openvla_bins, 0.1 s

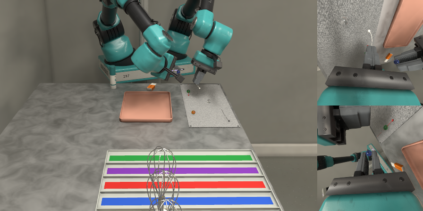R 60 -135 1425, 55 14 83, -38 92 9, 13. L 146 -97 1424, -42 87 25, -90 -38 -19, 0. Camera 559, 1 -91 -41

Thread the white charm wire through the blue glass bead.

128 128 128 128 128 128 1 126 127 122 126 118 138 0
